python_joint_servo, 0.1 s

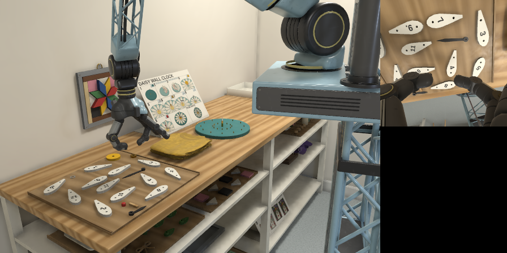R joints -37 52 -35 117 59 32 78, 619 81 146, -2 -1 -100, -48 -88 2, 37, tips 0 -31 158, 30 124 157, 0 29 160, -30 124 157. Torso joints 728. Base. Camera 4 1023 583, 37 -87 -32, -93 -38 -3
arm.servo_j([-0.647, 0.913, -0.614, 2.036, 1.026, 0.555, 1.355])
arm.gripper.move(0.037)
arm.move_thumb(0.000, -0.031, 0.158)
arm.move_index(0.030, 0.124, 0.157)
arm.move_middle(0.000, 0.029, 0.160)
arm.move_ring(-0.030, 0.124, 0.157)
torso.move(0.728)
base.move(0.000, 0.000, 0.000)

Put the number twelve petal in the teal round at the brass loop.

arm.servo_j([-0.724, 0.990, -0.636, 1.909, 0.997, 0.618, 1.537])
